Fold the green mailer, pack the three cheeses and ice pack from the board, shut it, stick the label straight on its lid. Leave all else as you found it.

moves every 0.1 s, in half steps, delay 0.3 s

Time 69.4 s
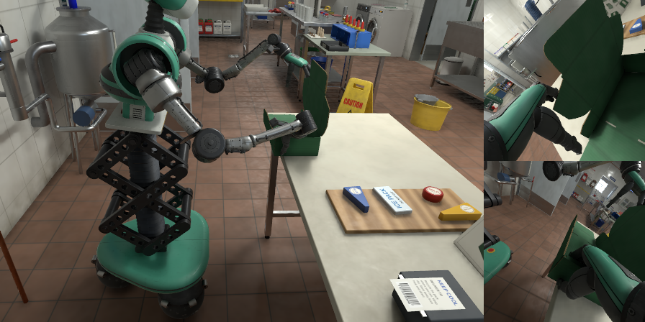C529 R543648542484597516492482598013t515535623i521563625m504564624r488565621l473564609e480615482 L569607620518598490414520546096t515512623i521396625m504394625r488393621l472396602e472612646

R500500497505500504500t504526488i500482493m500492497r500498500l500499500
R500500500505500504500t504528486i500482492r500498500
R500500500t504530485i499480492m500491497r500497500l500498500
Rt504530484
Rt505532483i500479491r500497500l500498500
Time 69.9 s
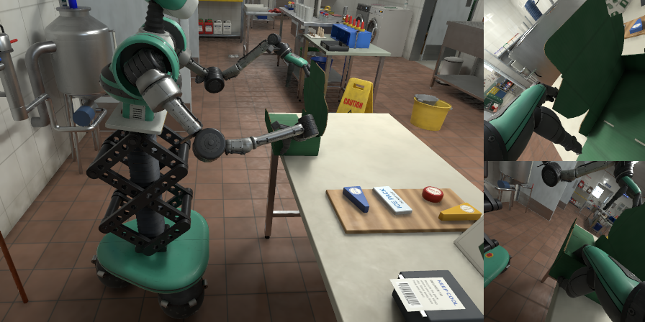C529 R543649542482596521492477597005t515539622i520559624m504559623r488562620l473564608e480615483 L569607620518598490414520546096t515512623i521393624m504394625r488393621l472396602e472612646

Ri501478490m501490496r500497499 Li500501500
R500500500501500504500t504528486i502482492m501492496
R502502503497498515500t504522490i504485494m501493497r500499500 Li500501501
R504502505494498522500t503518493i504487496m500495498r500500501l499499500
R504504505494496525500t502515494i502488496 Li501502501
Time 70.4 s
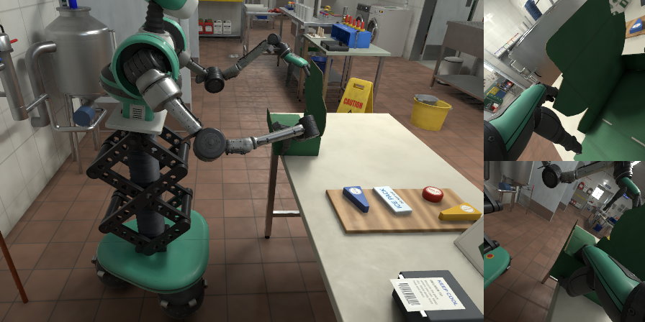C529 R543648542481596521491477597003t515540622i516558624m504558624r487558620l473562609e480615483 L569607620518598490414520546096t515512623i521393624m504394625r488393621l472396602e472612646

R504508505496496524500t500513495i501489496m500496499
R502516503498496524500t501512496m500497499r500499500
R501524502498496524500t501512496i500490496
R499530498497496525500t502517494i499491497m500497499l501500500
R499534498494498525500t502517494
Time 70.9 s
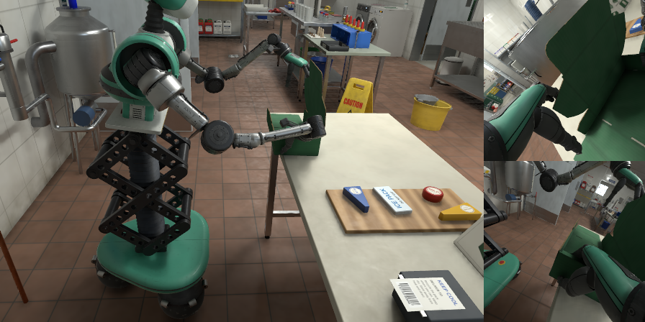C529 R544648543466593517491479597005t515538623i521558625m504557624r487558621l472561609e487610490 L569607620518598490414521546096t515512623i521395624m504394625r488393621l472396602e472612646

R497536500494500525500t502516494r500499500
R496534498496500524500
R496532498496502518500 Li500499500
R496526498495502514500t502515494m500498499 L508504501
R494516499496504508500
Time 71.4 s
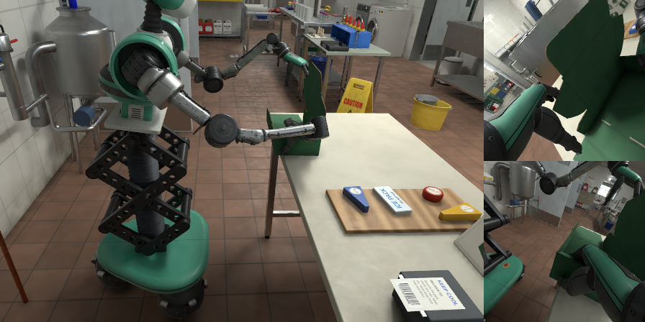C529 R544648543463591517490478597005t515538624i521558625m504557624r487557621l472561609e489608492 L568607620518598490414521546096t515512623i522395624m504394625r488393621l472396602e472612646

R493510498498504504500 Li499499500
Ri500491497
hold
hold
hold
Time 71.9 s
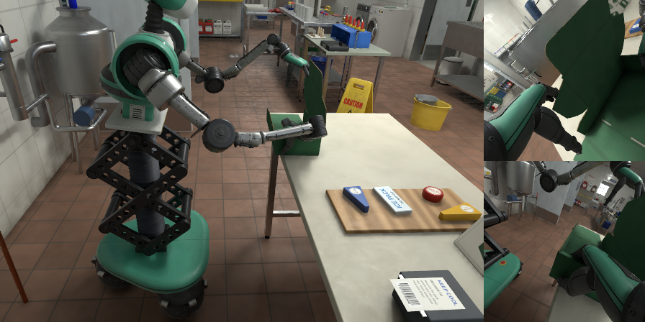C529 R544648543468593517491479597005t515539623i521559625m504558624r487557621l472561609e487611489 L569608621518598490414520546096t515512623i521394624m504394625r488393621l472396602e472612646

Rt503518493i499489496m500496499r500498499 L536494505499496498500t500496502i501509502m500504500r500505500l500503502
R494510499t505530485i498482492m501492497r501497499 L569490515496492495500t500490502i501514502m500510500r500511500l500507504
Rt506537479i498478490m501490496r501496498l501499500 L566490533498494494500t500488501i500515501m500512500r500512500l500508504
Rt506537478 L537498555499496496500t500488501i500511500m500512500r500512500l500508504
Rt506537478i499477489m500490495 L500504568502498499500t500492500i500510500m500512500r500512500l500508503
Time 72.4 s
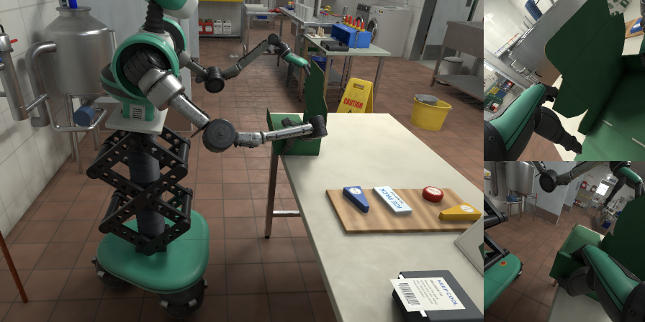C529 R544648543466593517491479597004t515539623i521559625m504557624r487556621l472561609e487610489 L573607621519598490413521545096t515510624i521399625m504396625r488396621l472397603e476609645

L467514566502498503500i500510500m500512500r500512500l500507503
L430522537503498508500t500498498i500510500m500512500r500512500l500510502
L405528505505500509500t500492500i500505500m500511500r500510500l500513501
L403532476t500490500i500505500m500505500r500505500l500511500
L414534460t500489500m500504500r500503500l500502499
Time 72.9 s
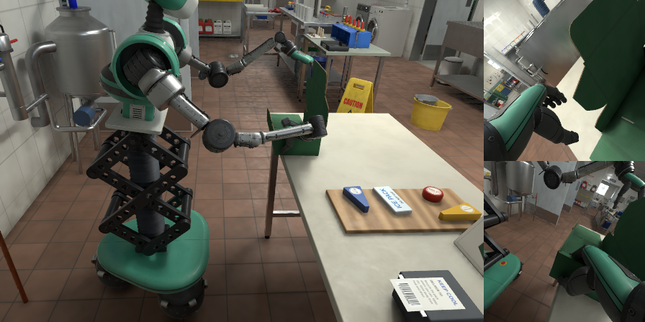C529 R544648543466593517491479597003t515540623i520559625m504557624r488556621l472560608e487610489 L575608635520598491412522542064t515496625i521419626m504416626r488416621l472410609e472609650

L422534439500502503500t500491500l500502499
L426534423t500492499i500507499m500505499
L432536411500502503500t500499500i500501500m500501500e452544474
L440538415t500499500i500499500e455538471
L451540429e459532476
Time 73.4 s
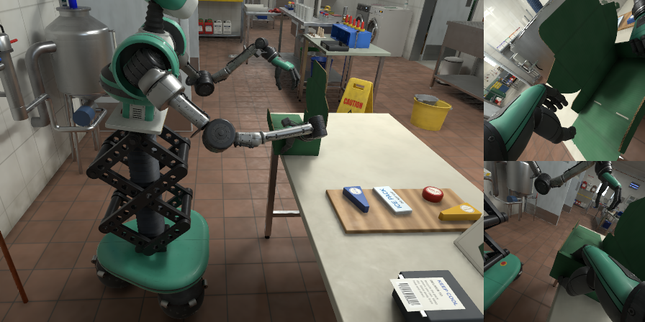C529 R544648543466593517491479597003t515540623i520559625m504557624r488556621l472560608e487610489 L552616626517598493412518543042t515483625i521425626m504425626r488424621l472422609e455622652

L463542448498502501500e459524483
L475554471e456520489
L484564489e454516495
L490572497e455516497
L493568500e459512496
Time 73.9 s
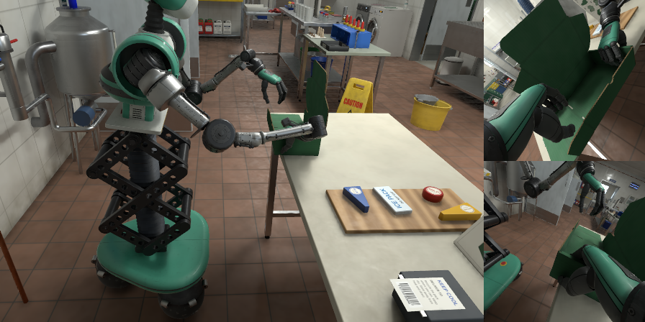C529 R544648543466593517491479597003t515540623i520559625m504557624r488556621l472560608e487610489 L539626608516598492412518544040t515481625i521426626m504426625r488425621l472424609e444630646

Rm501489494r500497499l499500500 L487546500500498500500
R497510500500498503500 L478522497500496500500
R497510500498494504500 L466510496500492500500
R497510500499490506500t506536479l501499500 L464506495500490500500
R497510500499492506500 L470504498500492500500
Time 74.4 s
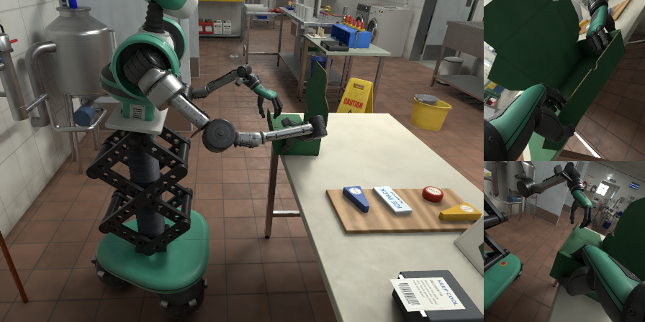C529 R544648543466593517491479597003t515540623i520559625m504557624r488556621l471560609e487610489 L535641608516598492411517543040t515481625i521426626m504426625r488425621l472424609e433633645

R497510500499494506500t504528486i500482493m500492496 L480504497
Rt501510496i500494498m500497499r500499500l500501500 L492504499501498502500
R497508500t500499500i500501500m500501500r500501500 L502504499i500504499
Rt500499500i499501500m500501500l499502500 L507502500i500505499
R497504500498502504500t500501500l500501500 L508502501
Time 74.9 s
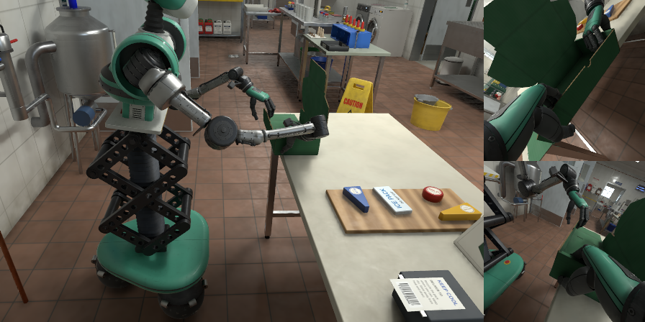C529 R544648542465593515484479596003t515540623i520559625m504557624r487556621l471559608e489608491 L528642607517598493409518538041t515481625i521423626m504426625r488425621l472424609e426634645

R498490501497502500500t500501500r500501500l500502500 L508500501
R502470503495502496500t500498500i500504500m500504500r500504500l500504500 L508500501i500502500
R509432505492504486500t500488500i501511500m500512500r500510500l500510501 L508500501i500499500
R516402508488506474500t500480500i501516500m500516501r500514501l501513501 L507500500
R521408511485510471500t500480501i501516500m500517501r500516501l502516500 L504500499
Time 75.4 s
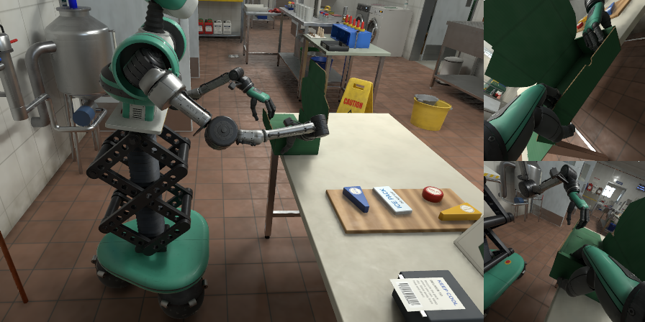C529 R544646543467593513485481597009t515536624i519561625m504560625r487558621l470562609e488609490 L530643607516599494409517538039t515481625i521428625m504426625r488425621l472424609e428634644

R525432516485514474500i501509500m500510501r500513500 L503500500
R532464528486522478500t500495500m500504500r500508500 L501502504
R537482542487528480500 L500502507
R537494555489530483500 L499502511
R532496558491530485500 L500500513
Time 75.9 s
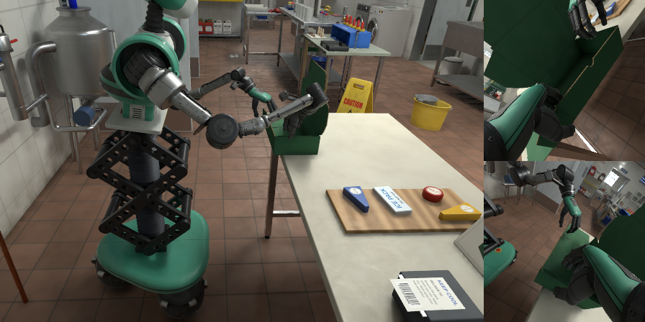C529 R550628545487599504491495599050t515515625i521579626m504579626r487578621l472581609e490605487 L531643607516599494409517538039t515481625i521426625m504426625r488425621l472424609e429634644

R520508553493520490500 L499502516
R509528544496510495500 L499502518
R501564537 L499502518
R498594530 L498502517
R497600520 L498502514
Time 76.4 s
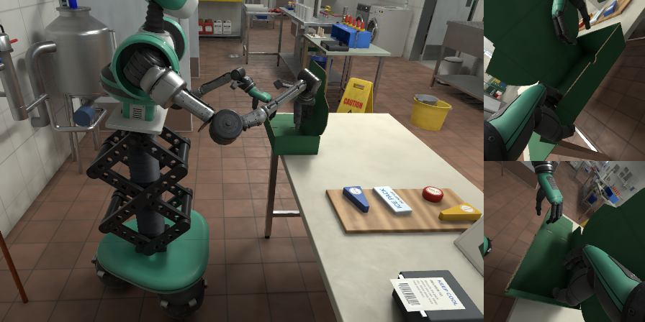C529 R558628558499600496514504599050t515515624i521580626m504579625r487580622l472581609e492604494 L531644610516599494409517538039t515481625i521426625m504426625r488425621l472424609e428634646

R499586508 L501500514
R500566503 L501500512
R500548500 L499500508
R498534497
Rm500502500
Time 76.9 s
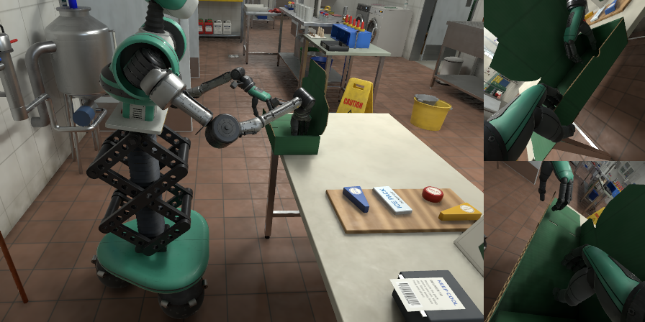C529 R558649564499600496514504599050t515515624i521580626m504579625r487580622l472581609e488611497 L531644614516599494409517537039t515481625i521426625m504426625r488425621l472424609e427633648

Rm500503501
Ri500504501
Rm499503501
Ri500505501m499504501
Rt501500501 L506500501
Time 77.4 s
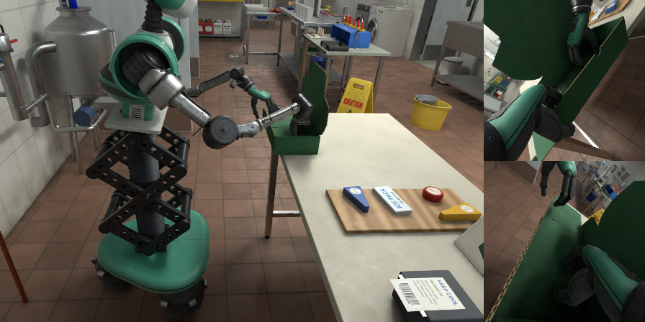C529 R558650564501600499514501599048t515514624i521577625m504578625r487580622l472581609e488611497 L530644615516598494409517537039t515481625i521426625m504426625r488425621l472424609e427633648

Ri500506502 L508502501
Ri500506502
Ri500507501m500504501
Rt501499500i500508501
hold
Ri500508501 L524500504500502500500
Rt501498500i500509501 L559502515500504500500
Rm500502501 L586502510500506500500
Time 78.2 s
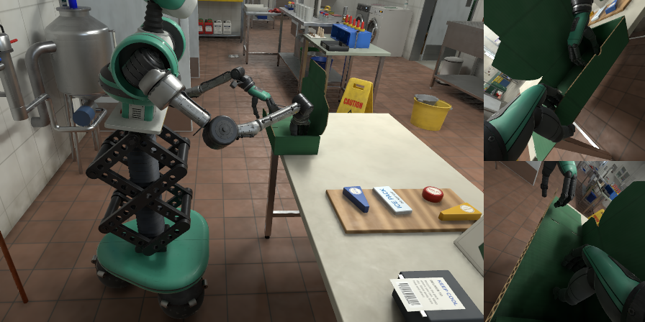C529 R558650564501600499514501599049t515515625i521577625m504580625r487580622l472581609e488611497 L531644615516598494409517537039t515481625i521426625m504426625r488425621l472424609e427633648

Ri500509501m501501501 L593502489
Ri500510501 L581500458500508500500e578494467
R499532496e500500497 L559502426500514500500
Rt501498500i500511501 L532502410502520503500
Ri500512501m500501501 L508504408506522511500t500498499
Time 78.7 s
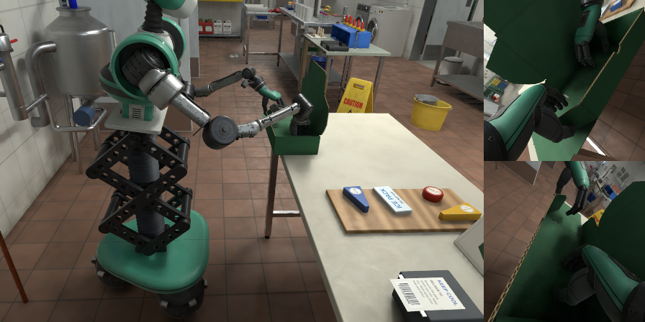C529 R558650564501600500514500599049t515515624i521577625m504580625r487580622l472581609e488612497 L547644615516599493410517541041t516482625i521426625m504426625r488425621l472424609e444630645

Rt500498500 L484506424507522512500t500497499
Rt500498500 L466506443506520511500
Ri499512500m500500501 L466506466503514508500t501499500
Ri499513500 L483504485
Rm500499500 L499504498501500502500
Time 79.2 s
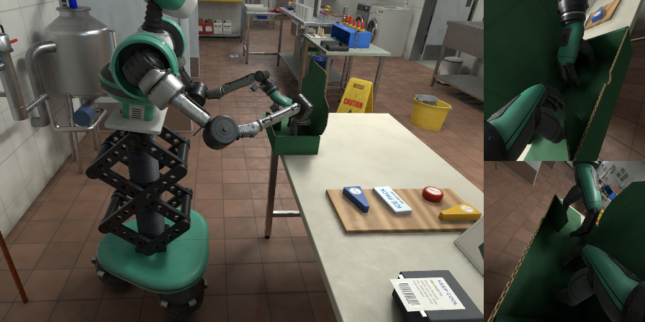C529 R558650564501600500514500599050t516514624i521577626m504581626r487580622l472581609e488611496 L549644594508600495418510557039t514480624i521426625m504426625r488425621l472424609e454629639

Lt502501501
Ri500513500 L509502505500498500500
L521502514498494497500
Rt499499500m500498500 L531500537495486494500
L535500569493476490500t501501500
